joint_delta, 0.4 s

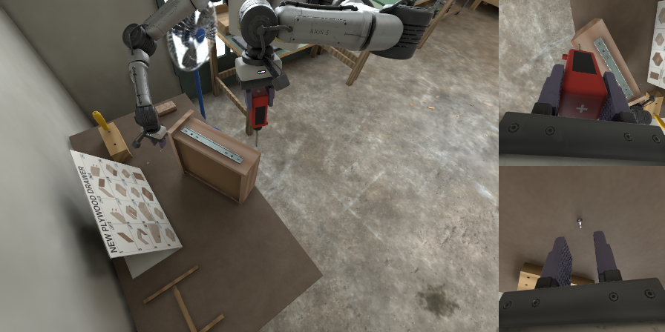R joints 51 44 -81 80 65 -68 -144, 517 -307 833, 0 0 -100, 6 -100 0, 30. L joints 111 33 -96 96 97 -98 -81, 548 163 1300, 13 15 -98, 61 -79 -4, 42. Torso joints 465. Base. Camera 976 298 1700, -50 -17 -85, -39 92 5

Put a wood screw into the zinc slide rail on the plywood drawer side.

R478473497442498537466500 L501500500499500499499490 B500500500
